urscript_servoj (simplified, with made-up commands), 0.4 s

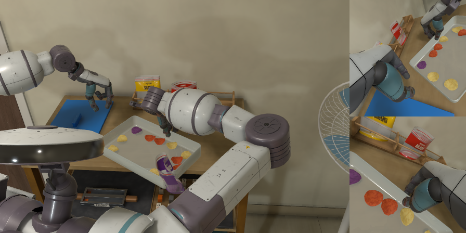R joints 136 29 -101 104 -120 78 -94, 801 8 48, 0 0 -100, 99 -10 0, 0, tips 23 51 153, 30 69 154, 6 67 153. L joints 149 63 -104 104 102 -61 5, 748 279 152, -9 -1 -100, -80 59 7, 13, tips 22 -35 153, 23 -82 155, 8 -55 93. Torso joints 285. Camera -256 -485 947, 75 33 -58, 38 -93 -4
right: servoj([2.3815, 0.5020, -1.7593, 1.8151, -2.0859, 1.3611, -1.6354])
right: rq_move(255)
right: set_thumb([0.023, 0.051, 0.153])
right: set_index([0.030, 0.069, 0.154])
right: set_middle([0.006, 0.067, 0.153])
left: servoj([2.6045, 1.1042, -1.8163, 1.8199, 1.7866, -1.0600, 0.0825])
left: rq_move(228)
left: set_thumb([0.022, -0.035, 0.153])
left: set_index([0.023, -0.082, 0.155])
left: set_middle([0.008, -0.055, 0.093])
set_torso([0.285])

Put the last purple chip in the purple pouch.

right: servoj([2.3632, 0.4963, -1.7458, 1.7300, -2.0611, 1.2123, -1.8636])
right: set_thumb([0.024, 0.076, 0.141])
right: set_index([0.030, 0.051, 0.146])
right: set_middle([0.006, 0.062, 0.151])
left: servoj([2.6198, 1.1590, -1.8100, 1.9360, 1.5087, -1.0791, 0.4856])
left: set_index([0.023, -0.081, 0.154])
